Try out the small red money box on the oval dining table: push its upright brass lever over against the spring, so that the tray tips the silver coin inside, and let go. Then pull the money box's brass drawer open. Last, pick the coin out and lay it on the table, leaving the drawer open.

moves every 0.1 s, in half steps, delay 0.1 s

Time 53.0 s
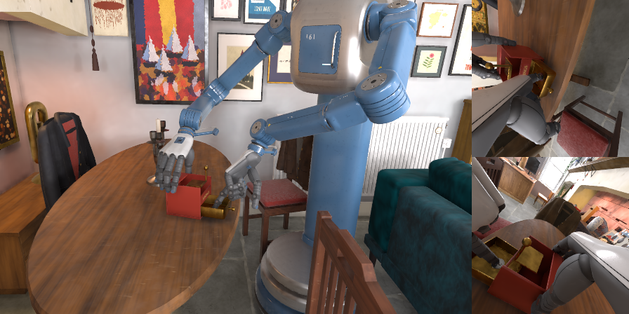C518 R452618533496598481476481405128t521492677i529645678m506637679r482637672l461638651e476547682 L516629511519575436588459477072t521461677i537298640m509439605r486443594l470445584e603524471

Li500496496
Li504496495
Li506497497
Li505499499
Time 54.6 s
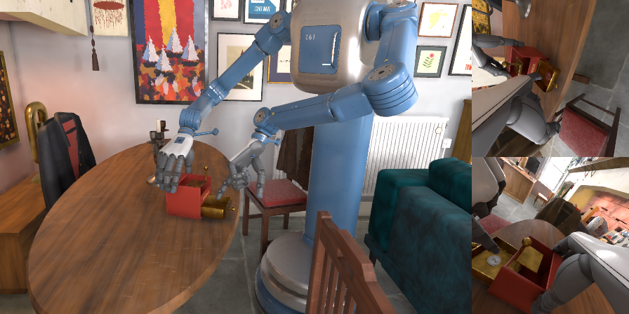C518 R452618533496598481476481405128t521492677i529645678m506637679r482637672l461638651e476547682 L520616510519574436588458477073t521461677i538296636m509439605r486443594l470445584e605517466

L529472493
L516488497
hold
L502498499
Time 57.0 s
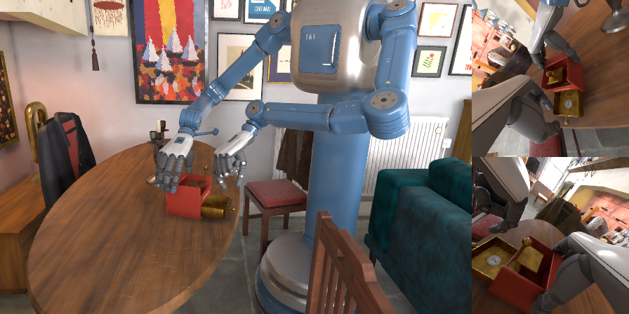C518 R452618533496598481476481405128t521492677i529645678m506637679r482636672l461638651e476547682 L500613525511598484593495537018t522459676i522402678m509438604r486443593l470445584e610536477

L474510495517470516500t500497499i500504499e506526519
L474510495515470516500t501484496i502515496m500500497r500499497l501499497e506528521
L474510495515470516500t500501500i500502500m500500501r500500499l501500500e505532526
Rt501519504i500486504r500501500 L474510497515470516500t500496499i500506499m500500499r500500498l501500499e505530526
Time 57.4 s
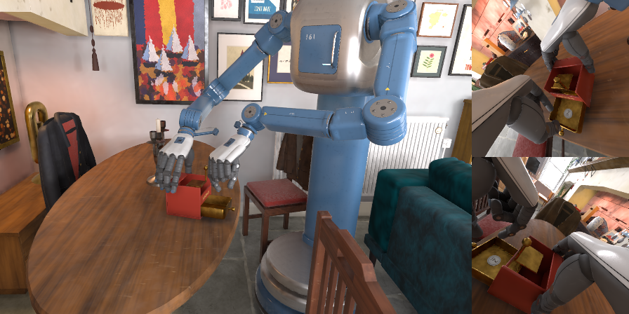C518 R452618533496598481476481405128t521492677i529645678m506637679r482636672l461638651e476547682 L494616525503600498583498556007t522453674i523411676m509438603r486443592l470444583e611542481

L477514499515472516500t499510502i498493502m500500502r500500502l500500501
L481526499512478513500t500505502
Rt501521504r500499500 L489538497509484510500l500500501
L495538497
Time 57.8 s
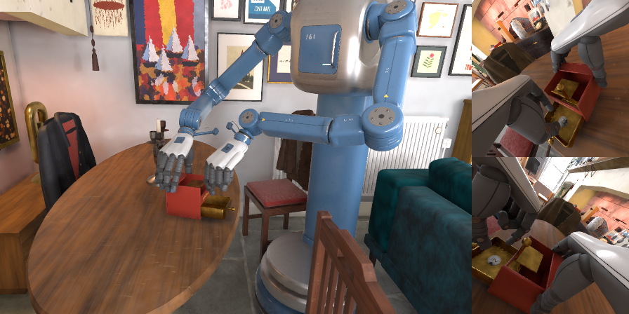C518 R452618533496598481476480405133t521489677i530647677m506638679r482637672l461638651e476547682 L488620525494599508572499570018t521461676i521406678m509438605r486443594l470444584e613548486

L500532500501496504500
L502516501
Rr500501500
hold
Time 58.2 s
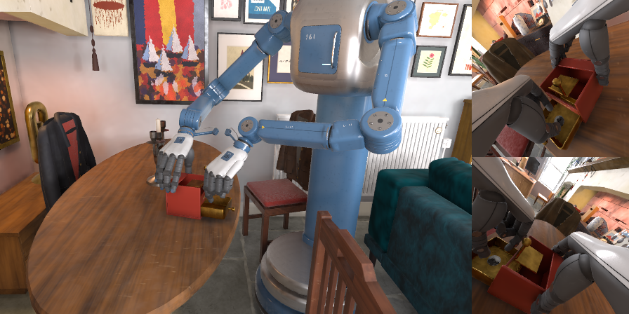C518 R452618533496598481476480405130t522491677i530647678m506638679r482636672l461638651e476547682 L488626525492599509570499572019t521461677i521405678m509438605r486443594l470445585e614551489

hold
Rt500520504i499483504r500499500 L503510497e496498499
L505522494501498502500e499502502
L504528493501496502500
L505528494501496502500
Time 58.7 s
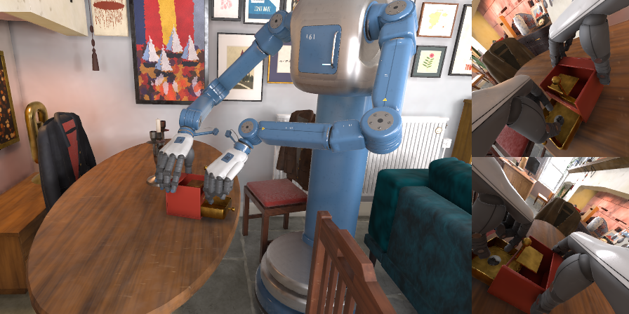C518 R452618533496598481476480405132t522489677i529646678m506638679r482637672l461638651e476547682 L488628524491599509569500572019t521461677i521405678m509438605r486443594l470445585e614551489

Rt500522504i500485504r500501500 L501526498
L502524499
L502520499
Ri500482505r500499500 L504518501i501500500m499500500
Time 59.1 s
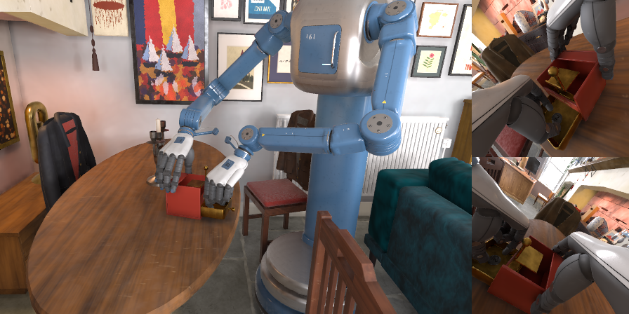C518 R452618533496598481476480405130t522491677i529647677m506638679r482637672l461638651e476547682 L488634524490599509568500573019t521461677i521405678m509438605r486443594l470445585e615553491

L504510499
hold
hold
Rt499519504i500484504r500501500
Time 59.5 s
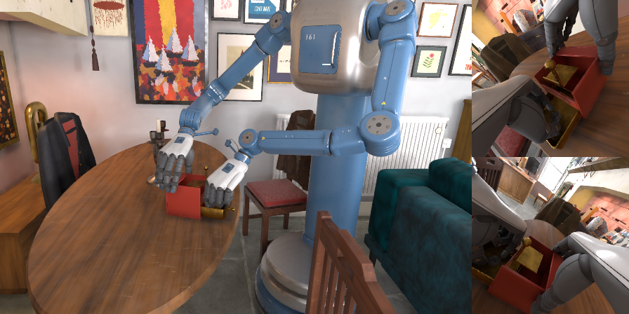C518 R452618533496598481476480405129t522491677i530645678m506637679r482636672l461638651e476547682 L488636524490599509568500573019t521462677i523406678m508438605r486443594l470445585e615554492

hold
L502500501
L502502501
Ri500484504m500488500r500499500 L502504499
L502504499
hold
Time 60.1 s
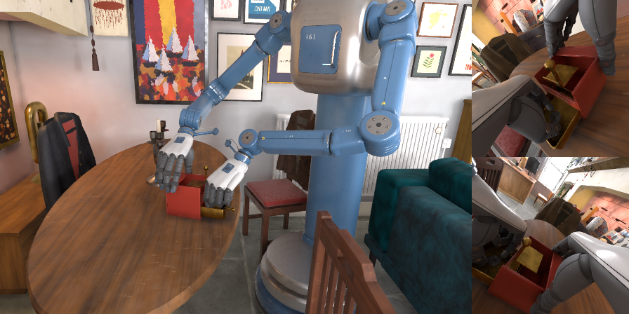C518 R452618533496598481476480405133t521488676i530646678m506638680r482637672l461638651e476547682 L488637524490599509568500573019t521462677i523406678m508438605r486443594l470445585e615554492

L502502499
hold
Lt500501499
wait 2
Lt500499500
